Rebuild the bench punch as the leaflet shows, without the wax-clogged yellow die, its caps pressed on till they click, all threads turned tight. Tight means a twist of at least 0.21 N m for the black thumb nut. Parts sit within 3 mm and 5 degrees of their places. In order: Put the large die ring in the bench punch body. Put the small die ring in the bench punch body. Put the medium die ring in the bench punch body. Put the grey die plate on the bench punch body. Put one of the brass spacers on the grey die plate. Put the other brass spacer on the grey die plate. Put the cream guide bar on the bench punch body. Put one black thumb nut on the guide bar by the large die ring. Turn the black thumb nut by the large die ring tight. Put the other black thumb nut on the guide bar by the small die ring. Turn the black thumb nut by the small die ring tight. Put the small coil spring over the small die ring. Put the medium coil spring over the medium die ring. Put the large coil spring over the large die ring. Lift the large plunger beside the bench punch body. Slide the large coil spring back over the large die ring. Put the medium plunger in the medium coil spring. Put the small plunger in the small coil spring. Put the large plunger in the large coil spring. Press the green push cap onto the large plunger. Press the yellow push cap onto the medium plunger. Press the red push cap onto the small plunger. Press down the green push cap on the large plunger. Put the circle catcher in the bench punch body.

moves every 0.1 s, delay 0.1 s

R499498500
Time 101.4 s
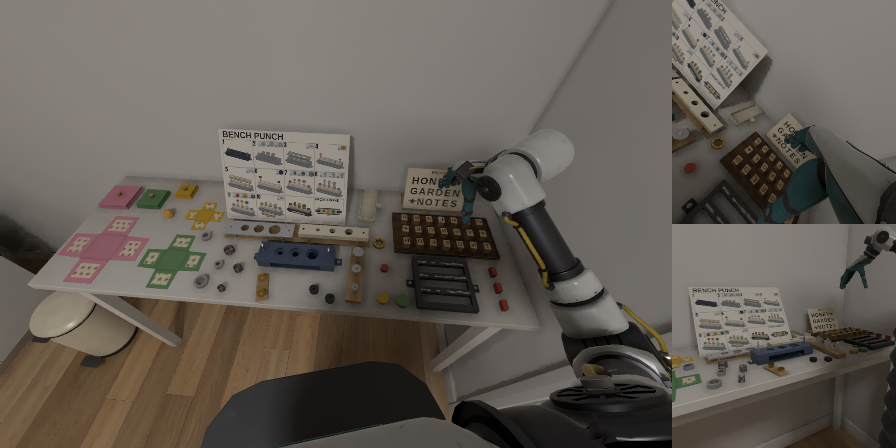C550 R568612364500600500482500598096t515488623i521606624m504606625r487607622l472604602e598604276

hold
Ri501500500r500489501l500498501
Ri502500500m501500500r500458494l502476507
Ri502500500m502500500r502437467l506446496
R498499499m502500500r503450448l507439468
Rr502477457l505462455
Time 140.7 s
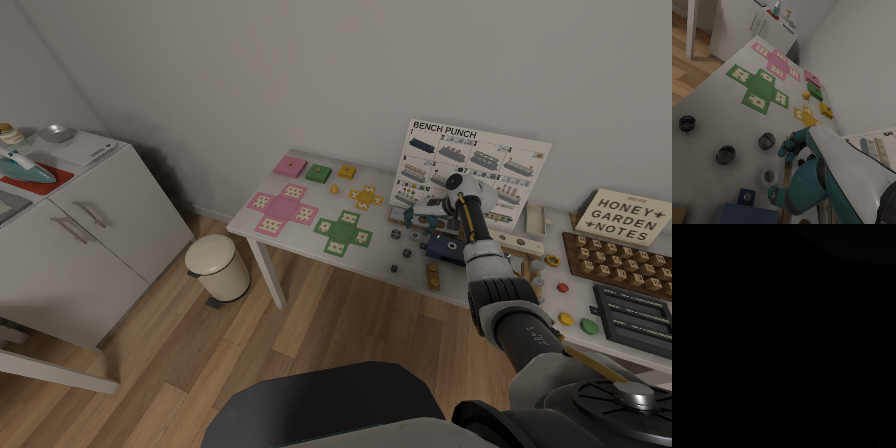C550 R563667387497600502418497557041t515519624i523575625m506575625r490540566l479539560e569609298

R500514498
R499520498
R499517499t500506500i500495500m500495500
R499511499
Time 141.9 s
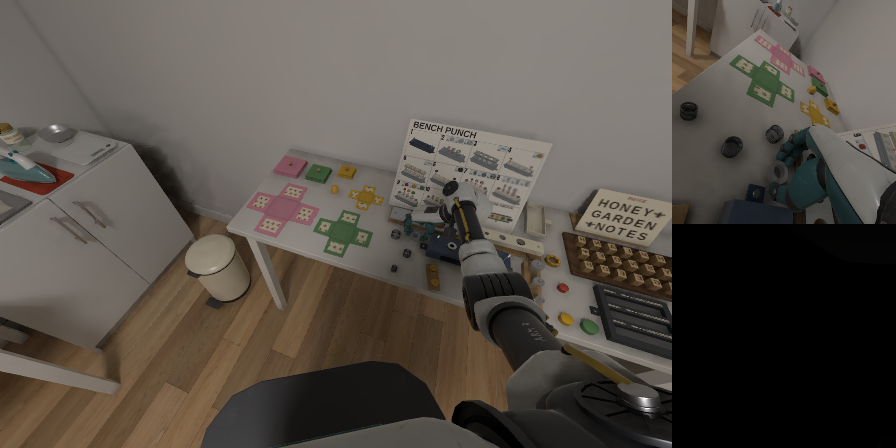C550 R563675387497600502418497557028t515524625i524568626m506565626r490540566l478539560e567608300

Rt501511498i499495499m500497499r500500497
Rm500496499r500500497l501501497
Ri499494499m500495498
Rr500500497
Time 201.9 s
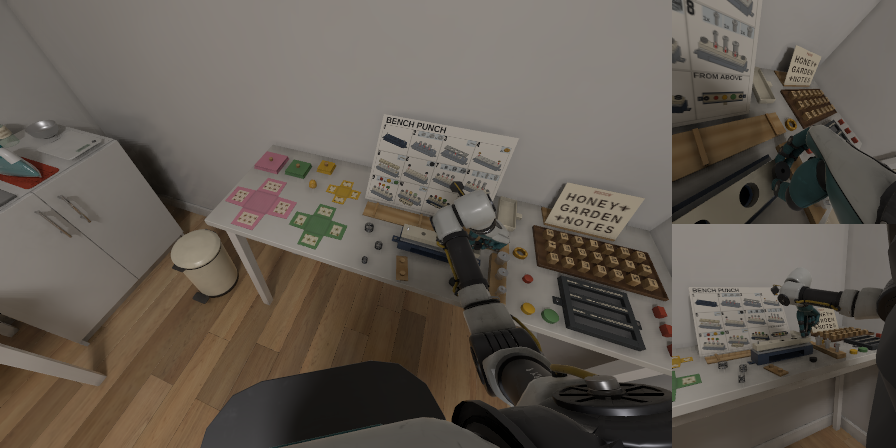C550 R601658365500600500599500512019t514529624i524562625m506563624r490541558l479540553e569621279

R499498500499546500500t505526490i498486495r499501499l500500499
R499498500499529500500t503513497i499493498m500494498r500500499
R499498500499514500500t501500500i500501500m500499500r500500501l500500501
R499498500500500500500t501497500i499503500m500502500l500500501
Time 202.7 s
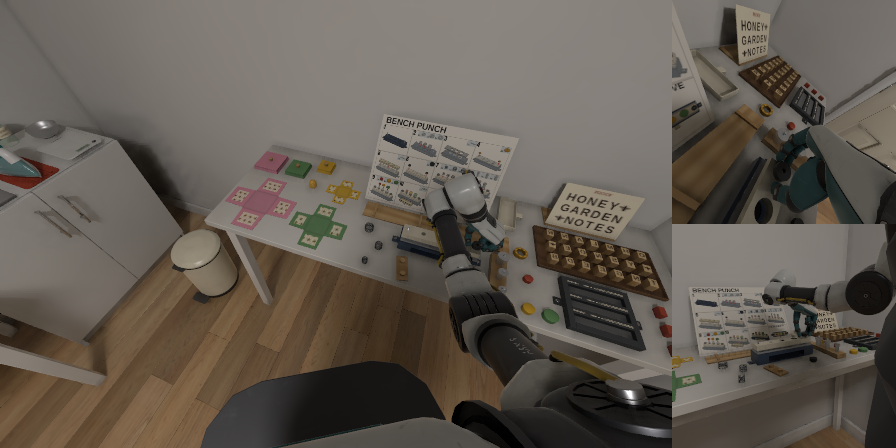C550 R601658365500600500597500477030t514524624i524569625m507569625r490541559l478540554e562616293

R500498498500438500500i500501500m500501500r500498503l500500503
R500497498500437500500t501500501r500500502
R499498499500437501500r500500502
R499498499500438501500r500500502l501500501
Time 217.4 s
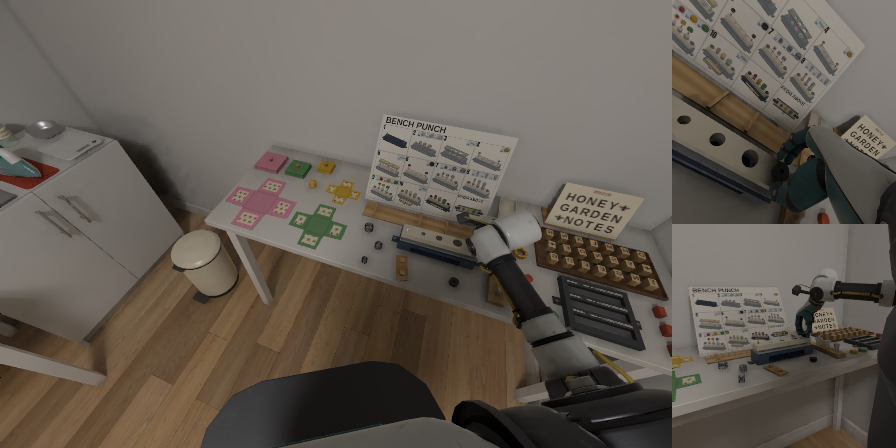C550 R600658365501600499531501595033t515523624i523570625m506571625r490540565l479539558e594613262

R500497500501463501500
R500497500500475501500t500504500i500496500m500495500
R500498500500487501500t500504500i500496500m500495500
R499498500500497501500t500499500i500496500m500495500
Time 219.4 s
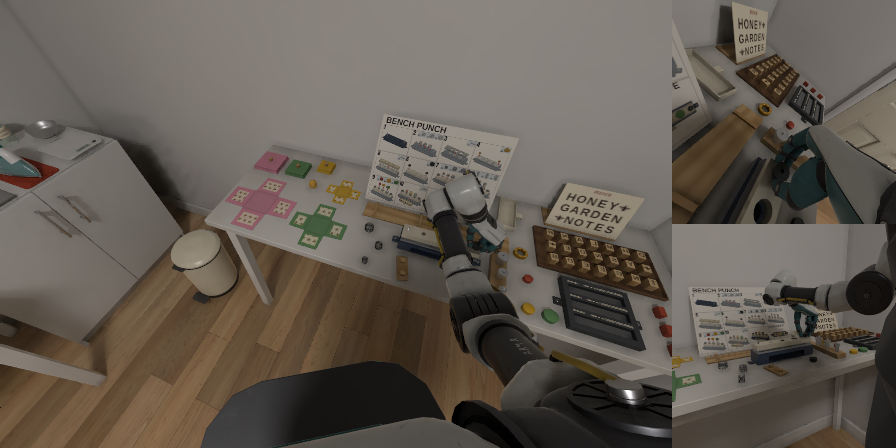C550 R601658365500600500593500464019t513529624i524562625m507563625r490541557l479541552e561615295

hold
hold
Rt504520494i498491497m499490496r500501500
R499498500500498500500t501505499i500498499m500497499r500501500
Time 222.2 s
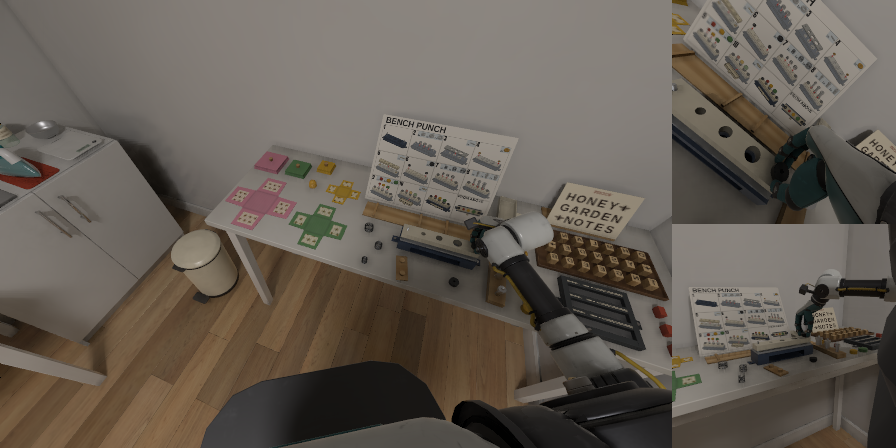C550 R601658365499600500533500594021t515527624i524563626m506563625r490540566l479539559e595613261

R499498500499564499500t503530489i497484494m499485494r500500497l501501497
R499498500499564499500r500500497
R499498500499564499500t503530488r500500497l500500498
R499498500499563499500r500500497l500500498
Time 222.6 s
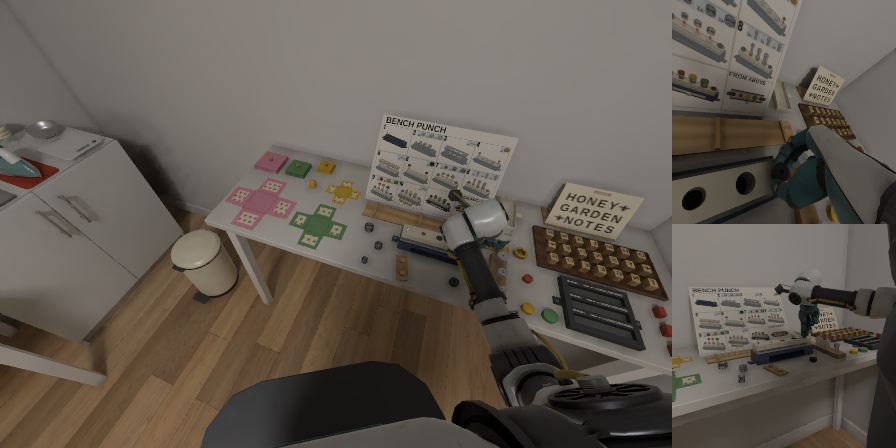C550 R601658365499600500591501541019t515528624i523562625m506562625r490540561l479540555e574622275

R499498500499556500500
R499498500500545500500t503529489i498485495l500500498
R499498500500528500500t502514496i499493498m500493497l500500499
R499498500500514500500t501500500i500501500m500499500r500500501l500500501
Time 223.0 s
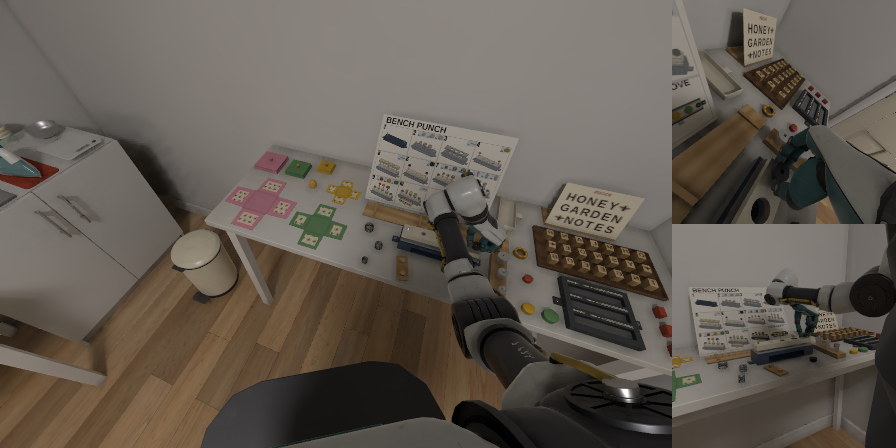C550 R601658365500600500595500470019t514528624i523562625m506562625r490540559l479540553e562616293

R499498500500500500500t501497500i500502500m500502500
R499498500500491500500t501496500i500504500m500504500
R499499500500475501500t501495500i500507500m500507500r500500502l500500502
R499499499500458501500t501497500m501507499l501499502
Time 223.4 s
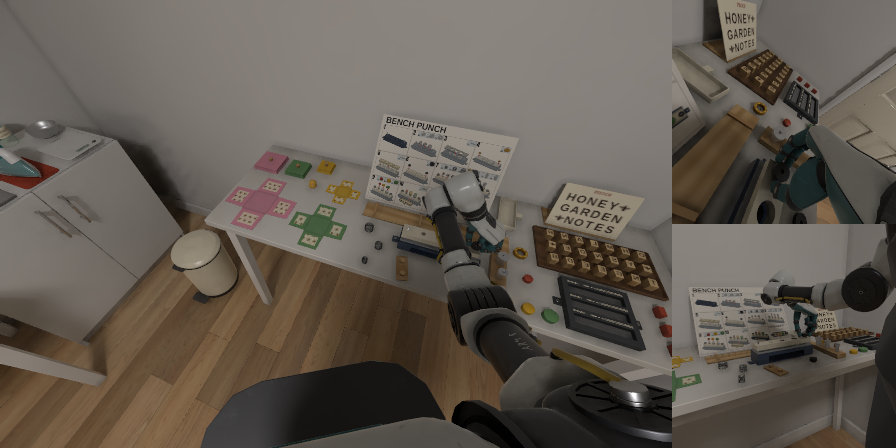C550 R601658365501600500593500463025t514525624i524565626m506565626r490540560l479540554e561614295

R499499498500444500500t500499500m501504500r500500502l501499503
R500498498500438500500i500501500m500501500r500500502
R500497498500437500500m500499500r500500502l500500502
R500497499501437500500r500500502
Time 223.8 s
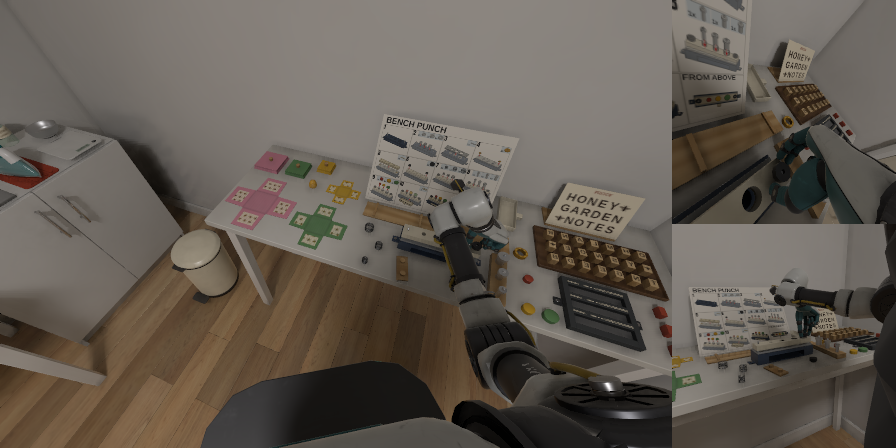C550 R601658365500600500597500524034t515522624i524571626m506572625r491539562l479539557e569621279

R499498499501437500500r500500502l500500502
R498498500501437500500
R498498500500441501500r500501501
R499498500500446501500r499501501
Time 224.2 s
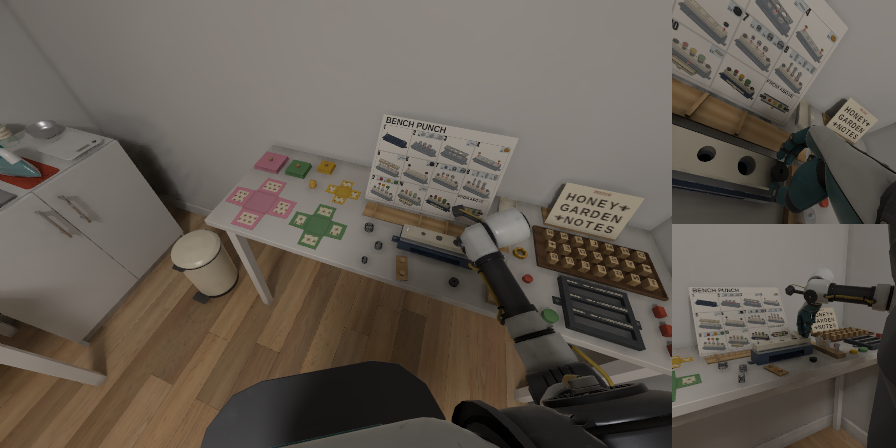C550 R601658365501600499549500587033t515523624i524571626m506571625r491539565l479539559e589616263

R499497500501454501500t500505500i500494500m500495500
R500497500501463501500r500500501
R499498500501474501500i500499499m500495500
R500498500500486501500t500499500m500495500
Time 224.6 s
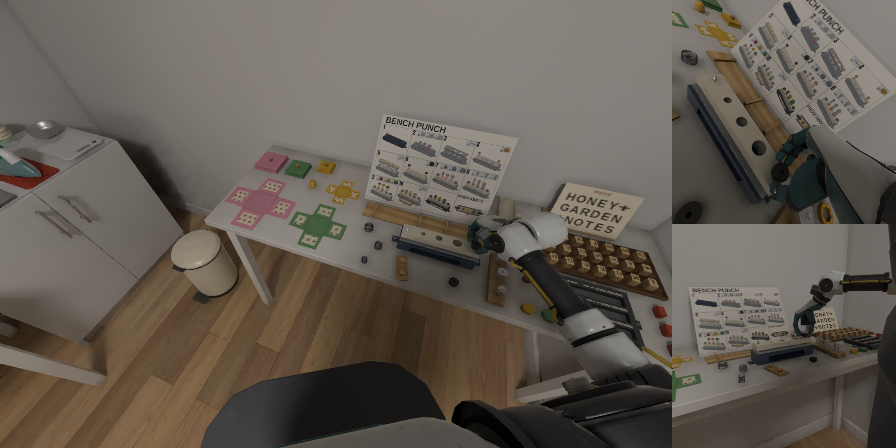C550 R600658365501600500489500599026t515525624i524567626m506567625r490540566l479539559e603604261

R500498500500497501500m500495500
R500498500500506500500m500495500
R499499499500516500500t501508499i499497500m500497499r500500499
R499499499500529500500t501515497i499493499m500495497r500500497l501500498
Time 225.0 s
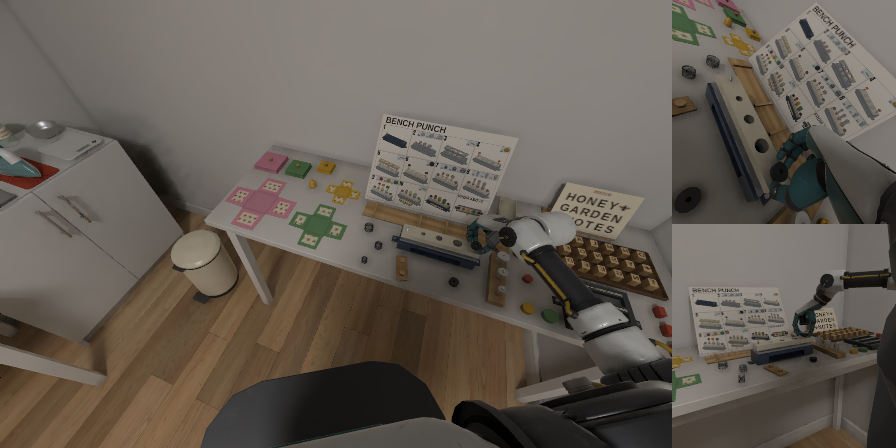C550 R601658366500600500480500598027t515524624i524570625m506563626r490540566l479539559e604603262

R499499499500541500500t501516496m499494497l501500497
R498499500500552500500t502516495i500494498m499492496r500500497
R498498501500559500500t502518494i499494498m499490495r500500497l501500497
R499498501500562500500t502521493i499492498m500488495r500500497
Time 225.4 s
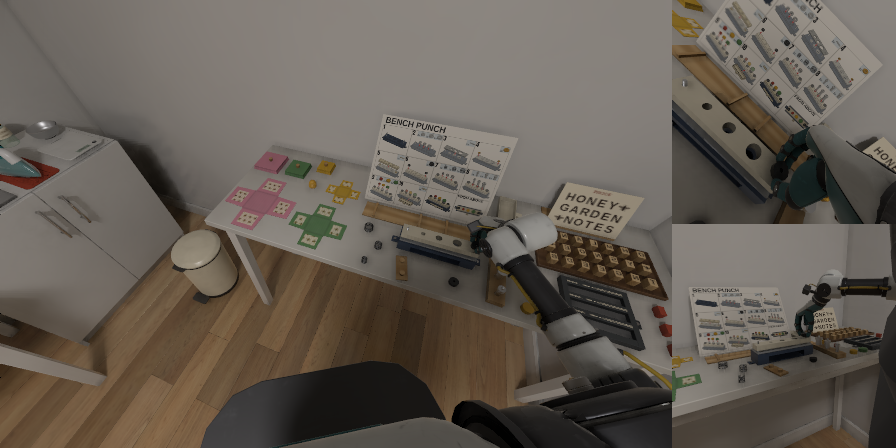C550 R601658365500600500526500597021t515529624i523565624m506563625r490540563l479539557e596611261

R499498501500563499500t502524492i499491498m500487495r500500497l500500498
R499498501499563499500t503527490i499490497m500486494r500500497l500500498
R498498501499564499500l500501498
R499498501499564499500t504528489r499501498l500501498
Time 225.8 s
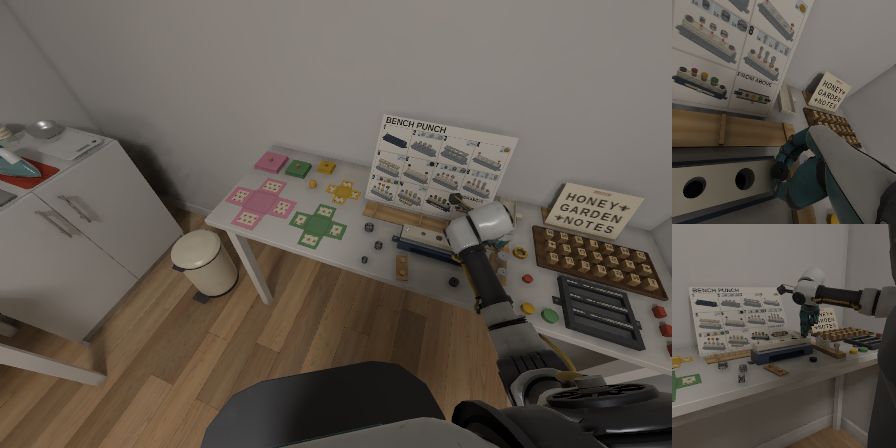C550 R601658365499600500587501549020t514528624i523564624m507562625r491540560l479539554e576622273

R499498501500561499500
R499497501500550499500
R499497501500537499500r500501499l500501499
R499497501499520500500
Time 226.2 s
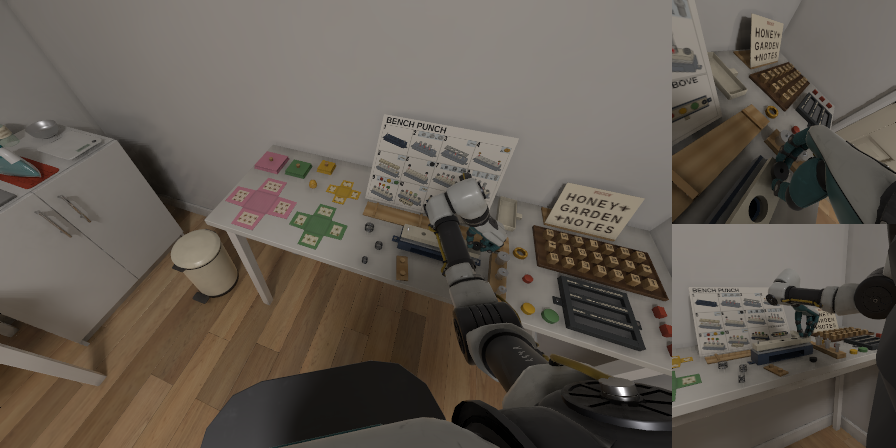C550 R601658365500600500597500475019t514529624i523564624m507563625r490540558l479540552e563617292

R499497501500508500500
Rt505527490m498485493r500501499l500501499
hold
Rt505524491m499486493
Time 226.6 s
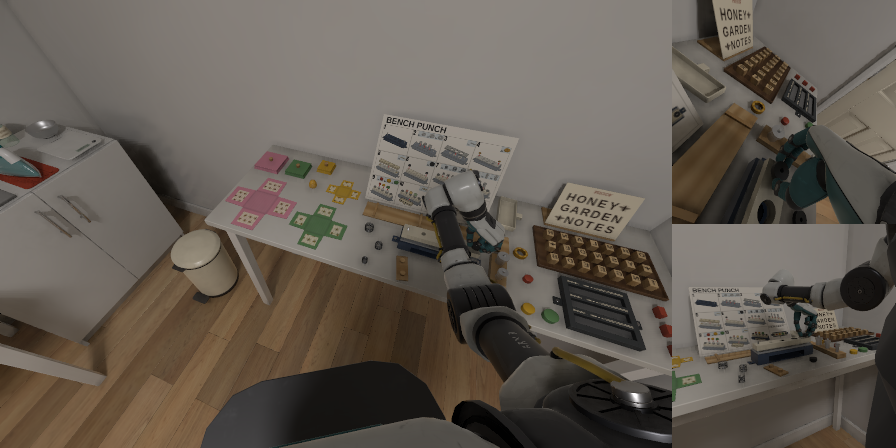C550 R601658365500600500591500458019t514529624i523564624m506563625r490541557l478541551e561614296

Rt502511497i499496499m501494498
Rt499499500i500501500m501501500r500499501l500499501
R499498500500495500500t499497500i500503500m501503500
R499498500500489500500t499496500i500504500m500504500
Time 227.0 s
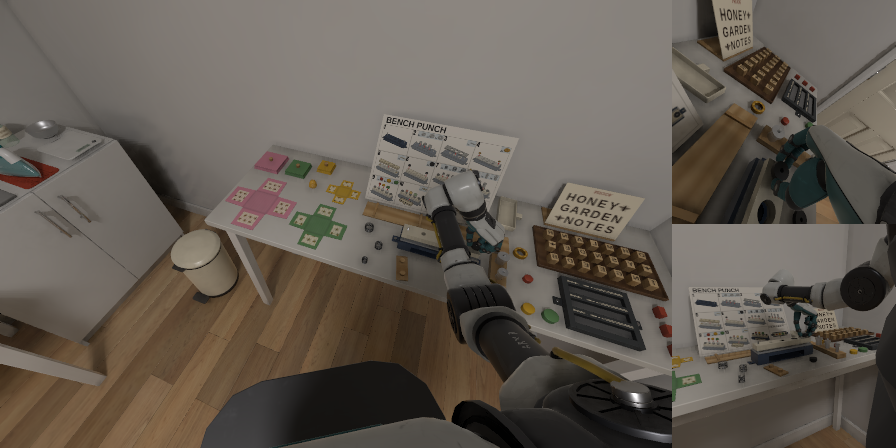C550 R601658365500600500591500458021t514528624i523565624m506564625r490542556l478541551e561614297

R499498500500473501500m500503500
R500498499500456501500i500501500m500502500
R500498498500442500500i500498500
R500498498501439500500t500499500i500499500m500503500r500500501l501500501
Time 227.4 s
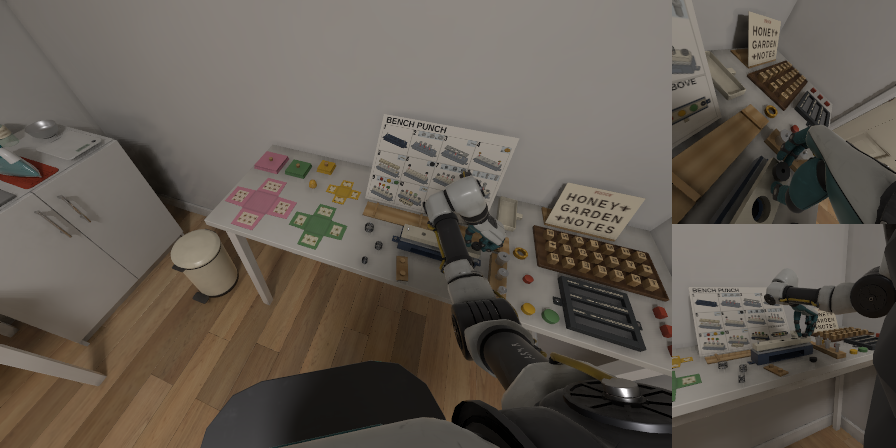C550 R601658365500600500599500488029t514525624i523569624m506568625r490541557l478540552e564618288

R499498499501438500500t501499500i500501500r500498503l500500503
R499498499500437500500i500502501m500502500r500499506l500499503
R498498499500437500500i500502501r500500504l501499506
R498498500501438501500r500500503
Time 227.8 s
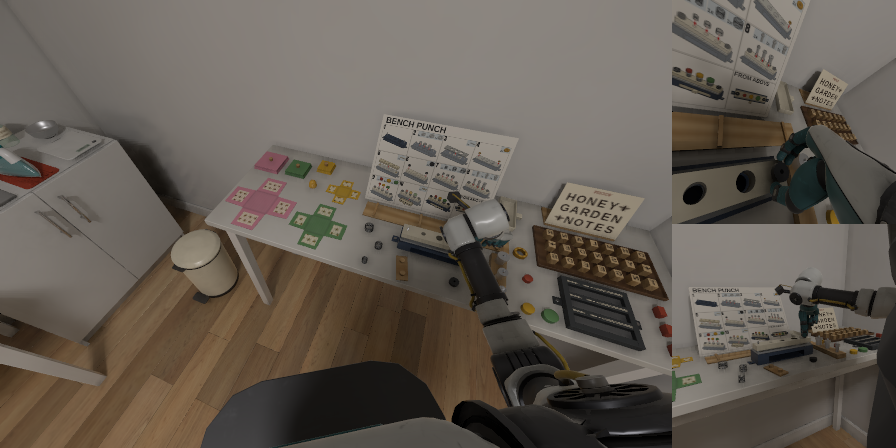C550 R601658365500600499578500563031t514524624i523569625m506571625r490539560l478540554e579621270

R499498500501441501500r500500502
R499498500501446501500r500500502l500500502
R499497500501455501500t501504501i500495500m500495500r500501503
R499497500500464501500
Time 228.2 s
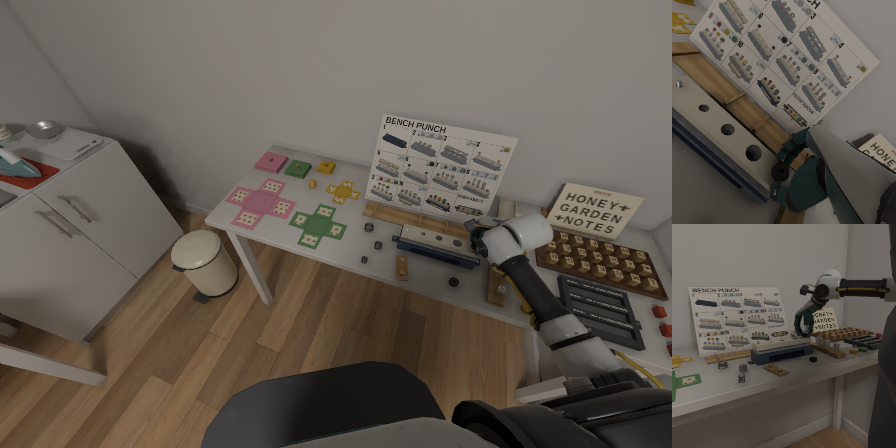C550 R600658365501600500513500599032t514524624i523570625m506571625r490540564l479539559e598609261

R500498500500476501500i500495500m500495500
R500498500500488501500t500505500i500495500m500495500
R500498500500498501500t500501500i500495500m500495500
R500498500500507500500i500497500m500500499
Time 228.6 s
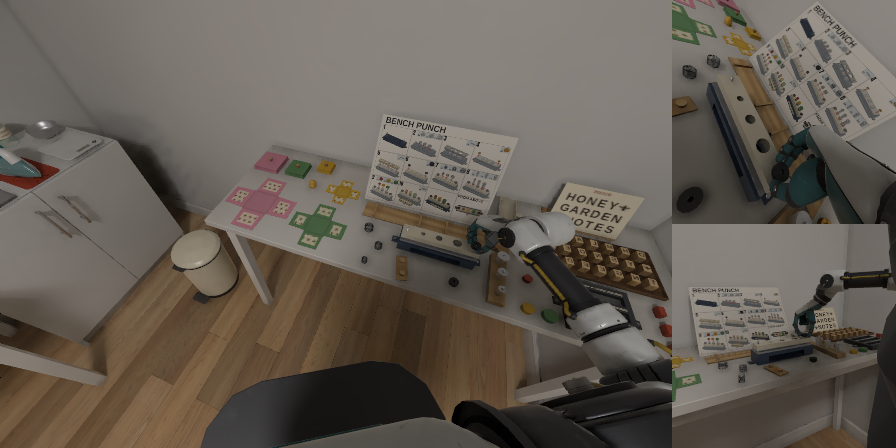C550 R600658365500600500477500597023t516527625i523564626m506565626r490541566l479539560e604602262

R500499500500517500500t500513496i499495498m500495497r500500499l500500499
R499499499500530500500t501526491i498490496m499490495r500500497l500500497
R499499499500542500500t502528491i498488496m499489496l501500497
R499499500500552500500t502526491i498488496r500500497
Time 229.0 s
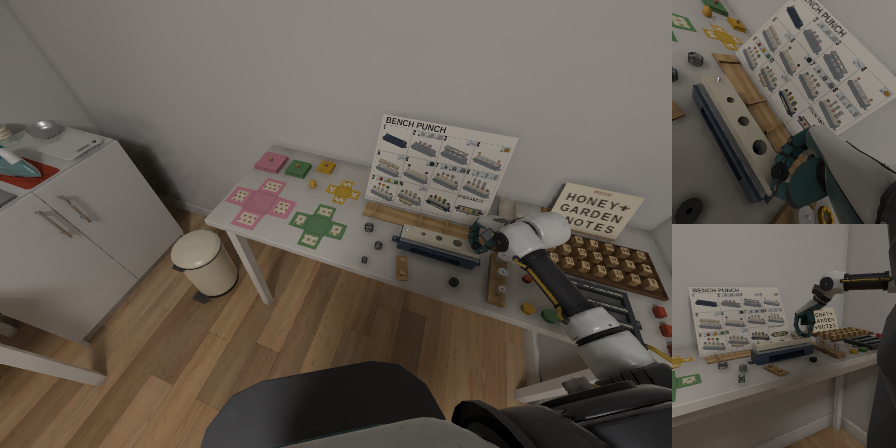C550 R600658365500600500496500600020t515528624i524563625m506564625r490541565l479539559e602605261

R499498500500559499500t503526490i498486495m500488495r500500497l501501498
R500498501500563499500t503529488i498485494m500486494l500500498
R500499500500563499500t503530488i498484494r499500497l500500498
R499498500499563499500r499500497l500500498
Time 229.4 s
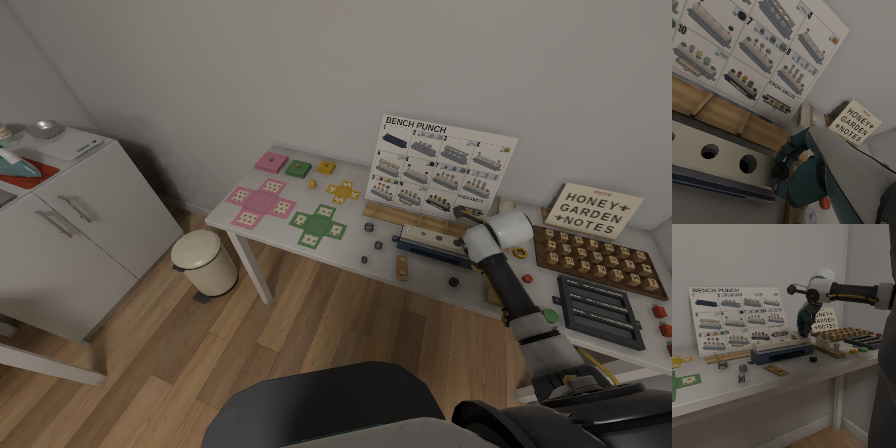C550 R601658365499600500563500578019t515529624i524563625m506564625r491540561l479540556e585619265

R499498500499563499500t504531488i497486495l500501498
R499498500499563500500r500501497l500501498
R499498500500558500500
R499498499499549500500l500501498
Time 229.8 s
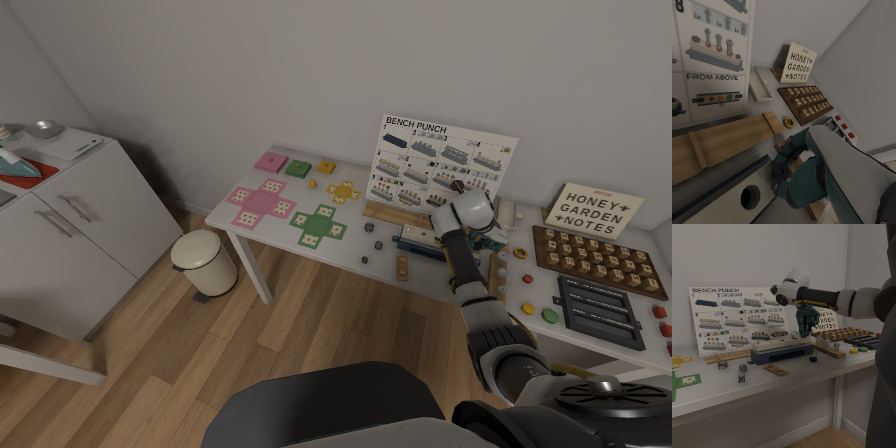C550 R601658365500600500600500508019t515529624i524562625m506563625r490541558l478541553e567621283

R499498499499535500500t503519494i498491497m500492497l500500499
R499498499499518500500t500503499i500498499m500498499r500500501l500500501
R499498499500504500500t500498500i500502500m500501500
R499498499500493500500t500496500i500503500m500503500
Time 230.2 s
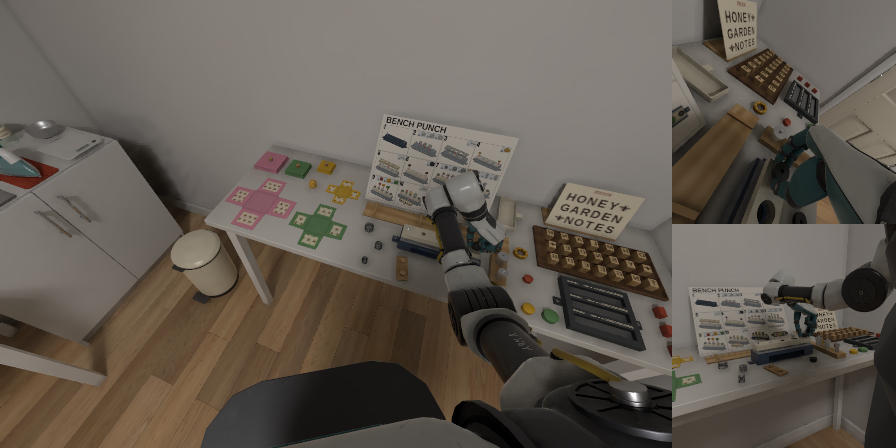C550 R601658365500600500591500459020t514529624i524563625m506564625r490541557l478541552e561614296

R499498499500481500500t501493500i500506500m500506500r500499501l500500501
R499499499500463500500t501495500i500507500m500507500r500500503l501498503
R499499499500448500500t500498500i500504500m500505500r500500504
R500498498500440500500m500501500r500500503l500500502
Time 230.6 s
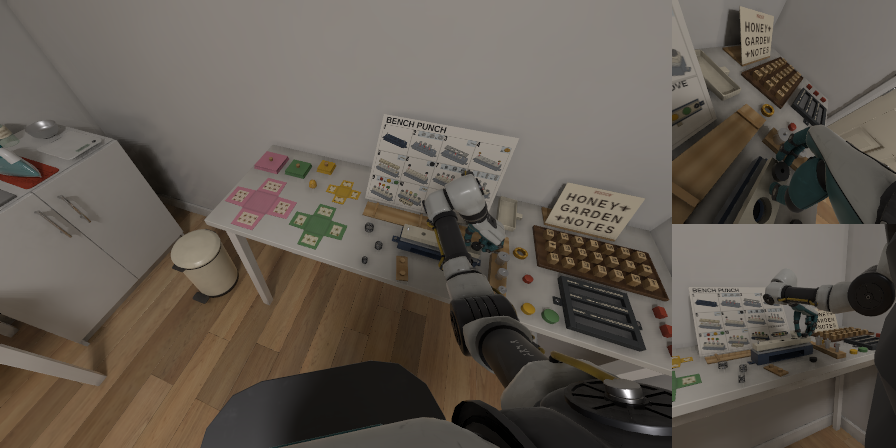C550 R601658365500600500598500480032t515522624i524569625m506570625r490540559l478540554e563617290

R500497498500437500500t500501500m500499500r500500502l500500502
R500497499501437500500r500500502l501499502
R499498499501437500500r500500502l501499503
R499498500501438501500r500500502
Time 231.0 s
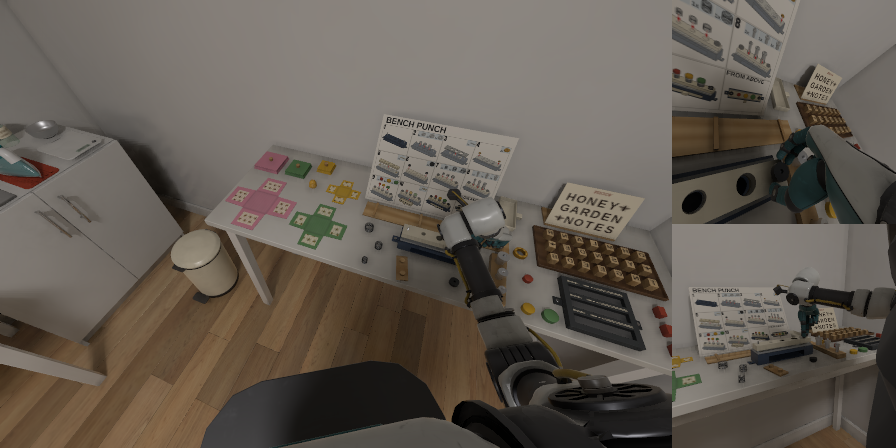C550 R601658365500600499583500556033t515523624i524571625m506571625r490541563l479539557e577621271

R498498500500440501500r500500502
R499497500500444501500
R499498500501451501500t500505500i499496500m500496500
R500497500501460501500
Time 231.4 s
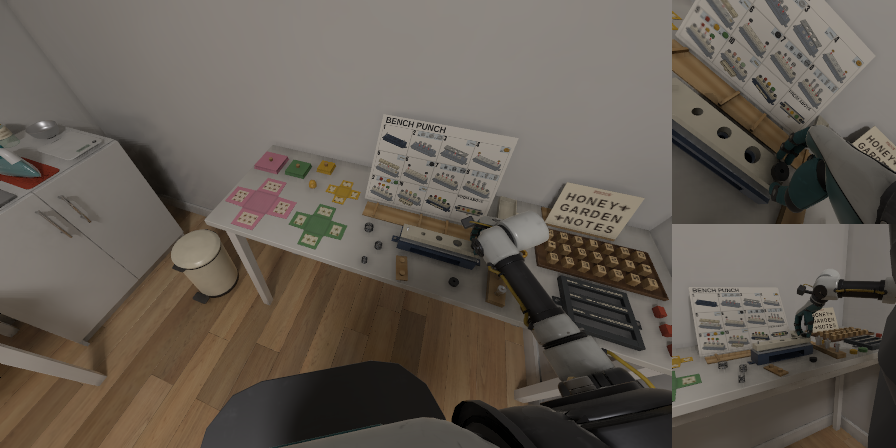C550 R600658365501600499520501598033t515523624i524571625m506571625r490540565l479539559e597611261

R499497500501470501500t500505500i500496500m500496500
R500498500500483501500t500499500i500496500m500496500
Rt500499500i500496500m500496500
R500498500500504500500i500496500m500495500
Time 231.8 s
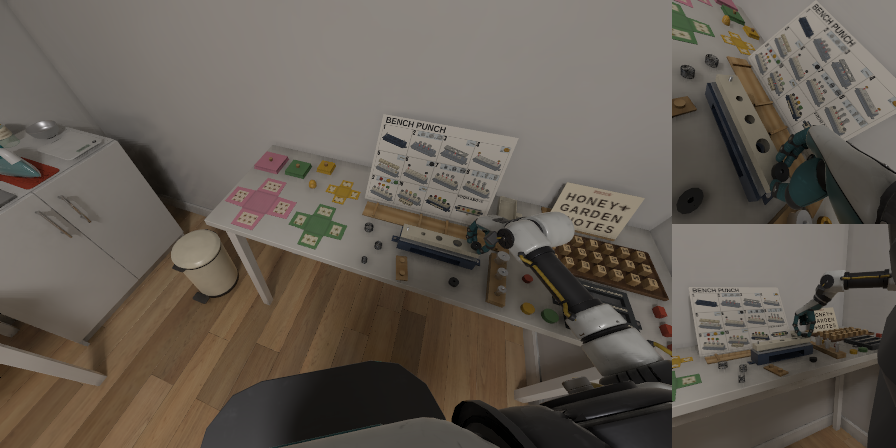C550 R600658365500600500478500598024t515526625i524566625m506566625r490540566l479539559e604603262

R499498499500512500500i500495500m500495500
R499499499500526500500t500508498i499497499m500497499
R499499499500537500500t501520494i498492497m500493496r500500498l500501498
R499499499500549500500t503530489i498487495m499487493r500500497l501500497
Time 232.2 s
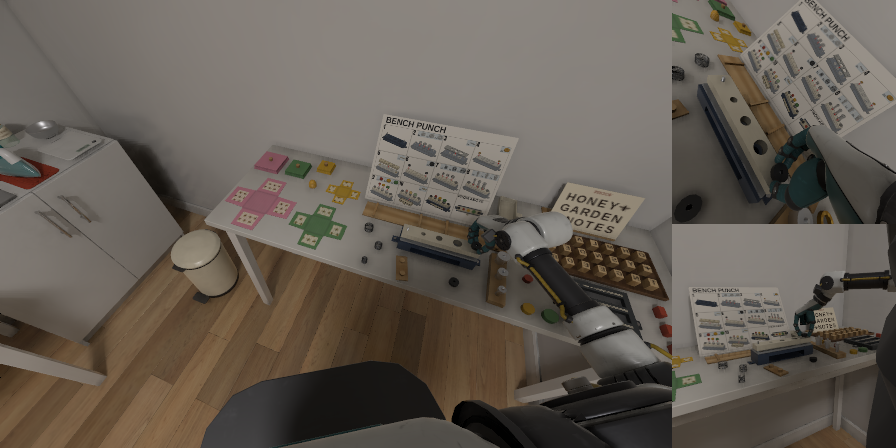C550 R600658365500600500491500600022t515526624i524563626m506563626r490540566l479539559e603604261

R499498499500556500500t504530489i498486495l501500497
R499498500500562500500i498485494m499485493r500500497l501500497
R499498500500563499500r500500497
R499498500499563499500l500500498
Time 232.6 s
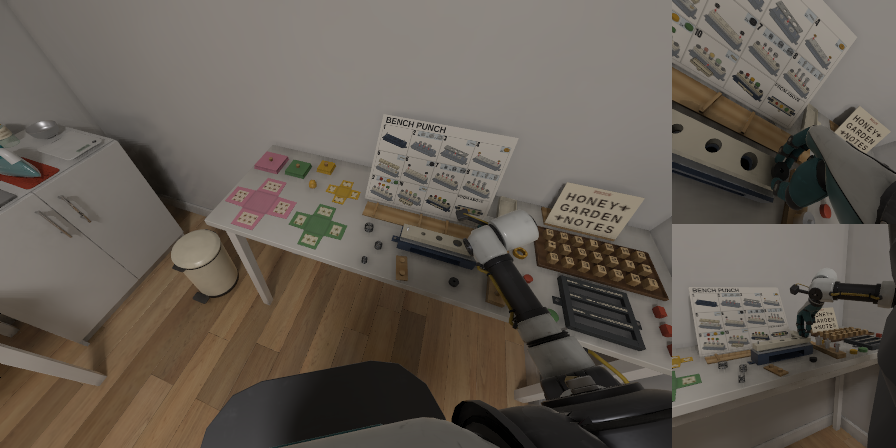C550 R600658365499600500556501583019t515529624i524563625m506563625r490540562l479539556e588617264

R499498500499563499500m500486494r500500497l500500498
R499498500499563499500
R499498500499562499500
R498498500499553499500i497486495r500501498l500501499
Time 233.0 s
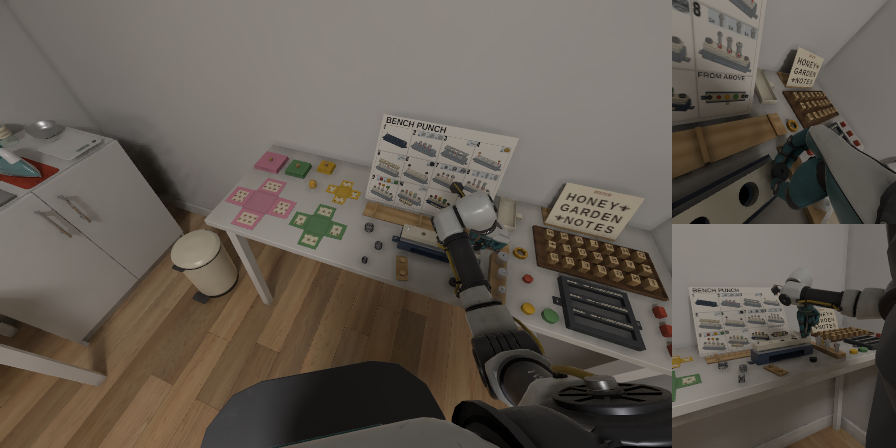C550 R601658365499600500599501515019t515529624i524562625m506563625r490540559l479539553e568621281

R498498499500541500500
R499498499500524500500
Rr499501499l500501499
hold
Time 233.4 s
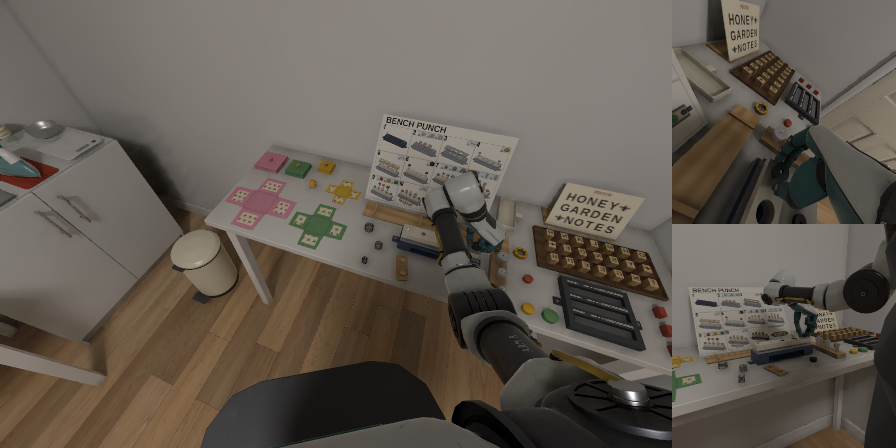C550 R601658365500600500592500460019t514529624i524562625m507563625r491541557l479540552e561614295

hold
Rt505529489r500501499l500501499
Rt504524492i497488496m499488495
Rt502509498i499495499m500495499
R499498500500499500500t500499500i500501500m500501500r500499501l500499501
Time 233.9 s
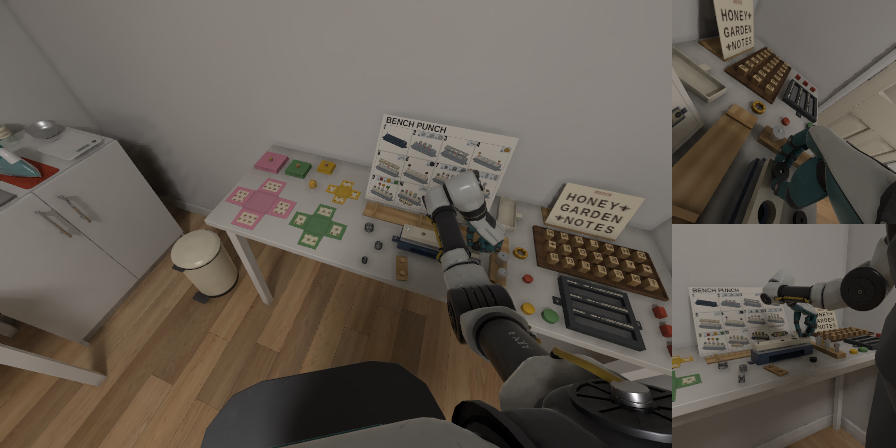C550 R601658365500600500591500458019t514529624i524562625m507563625r490542556l478542551e561614296

R499498500500495500500t500497500i501503500m500503500
R499498500500487500500t500495500i500504500m500504500
R499498499500470500500t500495500i500506500m500506500r500499502l500500502
R500498499500453500500t501497500i499505500m500505499r500499506l501499503
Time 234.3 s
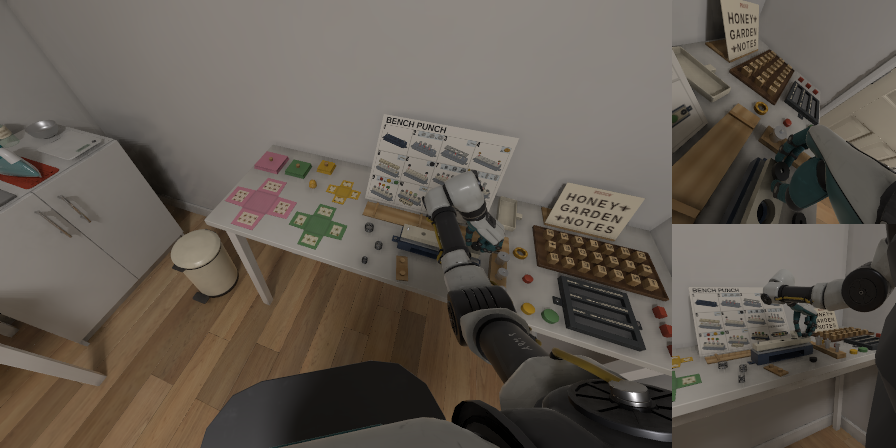C550 R601658365500600500593500464026t514526624i525566625m506567626r490541557l478541552e561615295

R500499498500442500500m500503499
R500498498501438500500m499500500l501498503
R499498498501438500500m500499500r500500502l501498503
R499497499501438500500r500500502
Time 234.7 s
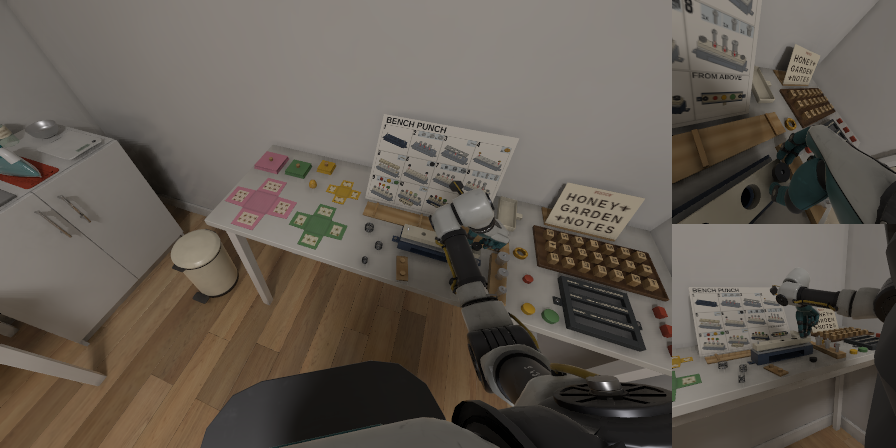C550 R601658365500600499595500531033t515523624i524571625m506572625r490540562l479539555e571622278

R499498499500437500500r500500502l500500502
R499498499500438501500r500500502
R499498499500441501500
R499497500501448501500t500501500i500498500m500498500r500500501l500501502
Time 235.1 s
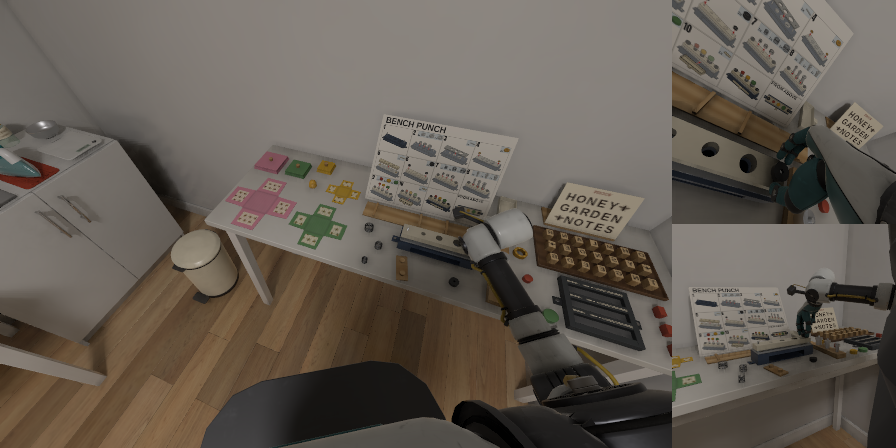C550 R601658365501600499543500590033t515523624i524571625m506571625r490540565l479538558e591615263

R499497500501457501500t500504500i500495500m500496500
R500497501501466501500m500496500
R500498500500479501500t500504500i500495500m500496500
R500498500500490501500t500503500i500495500m500496500
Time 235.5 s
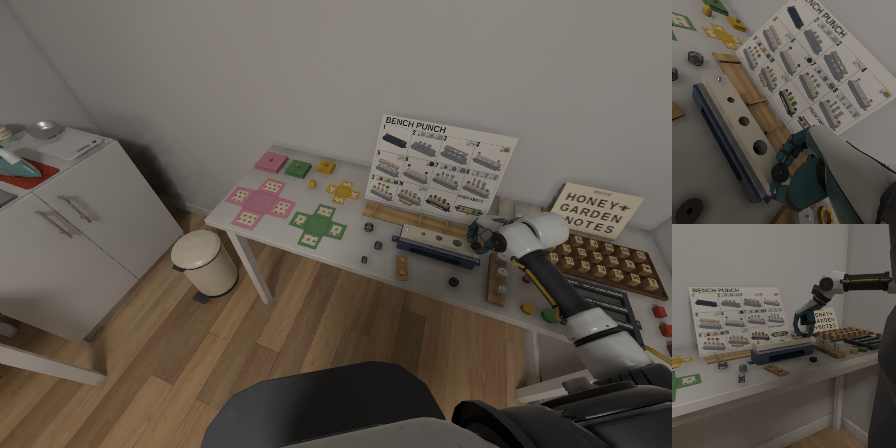C550 R600658365501600500486500599026t515526624i524567625m506567625r490540566l478539560e603604261

R500498500500500501500t500499500i500495500m500496500
R500498500500508500500i500495500m500501500
R500499500500520500500t500509498i499497499m500497499l501500499
R499499499500532500500t501521494i498493497m499493497r500500497l501500497
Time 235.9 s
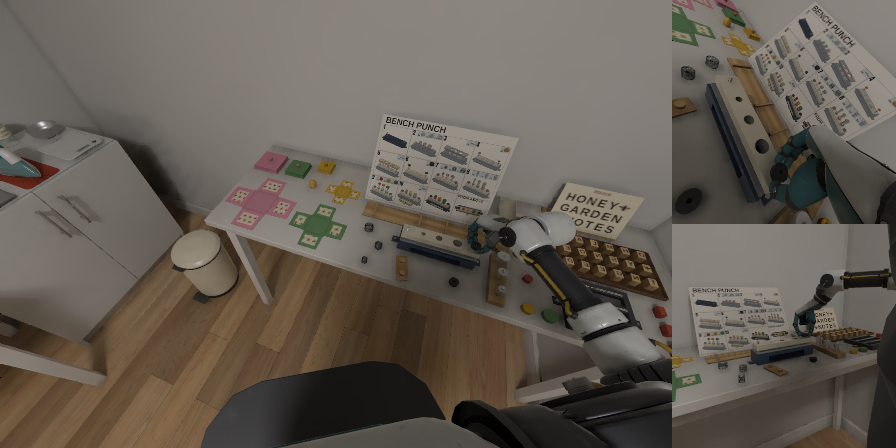C550 R600658365500600500481500598024t516525624i524562626m506564625r490540566l478539560e604603262

R499499499500543500500t501517496
R499499500500549499500i499492497r500500497l501500497
R499498500500548499500t503517495i498490496m500492497r500500497l500500498
R499498500500542499500t504520494i498488496m500491496r500500497l500500498
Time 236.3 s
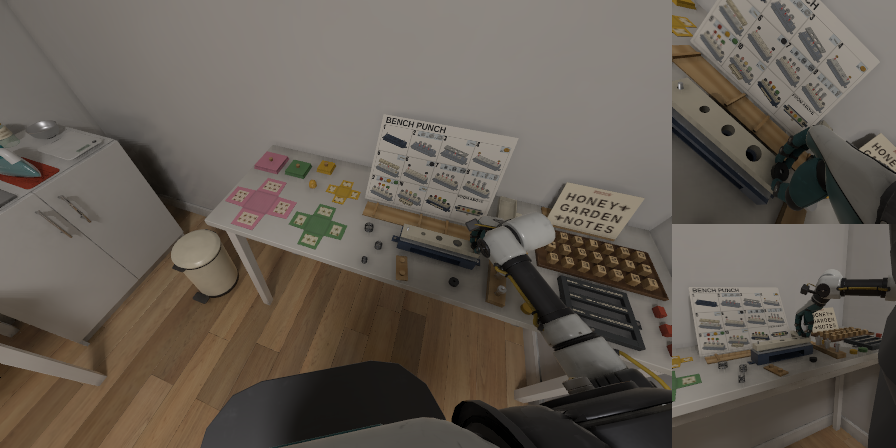C550 R600658365499600500529500596020t514528624i524563625m506564625r490540563l479539557e596612261

R500498500500527499500t505523492i498488496m500489495r500500497l500500498
R500498500500513500500t506526490i498486495m500488494r500500497l500501498
Rt507529489m500487494l500501498
Rr500501498l500501498
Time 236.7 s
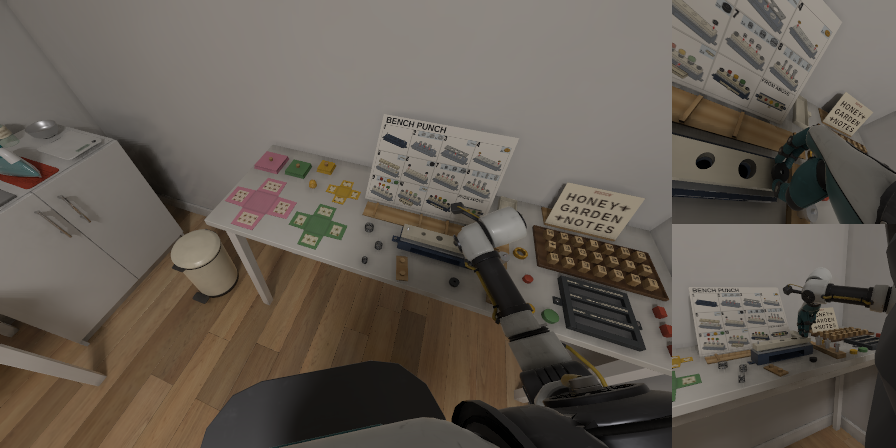C550 R601658365500600500564500577019t513528624i524561625m506563624r490540559l479540554e585619265

Rl500501498
R499498500500502499500t507530488i497485495m499486494r500501498
R499498500500509499500t507531488r499501499l500501499
R499498500500515500500t508531488r499501499
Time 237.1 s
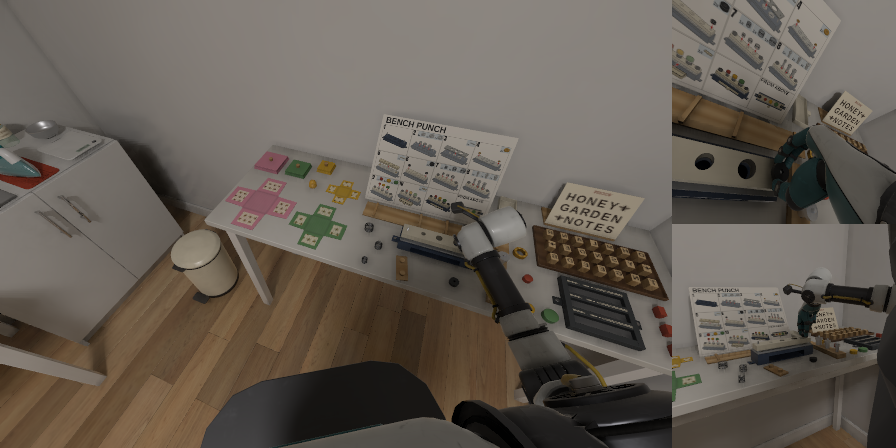C550 R601658365500600500564500577019t513529624i525561625m507563624r491541557l478541552e585619266

R499498500500519500500i496485494r499502499
R499498500500520500500
R499498500500520500500
R499498499500518500500
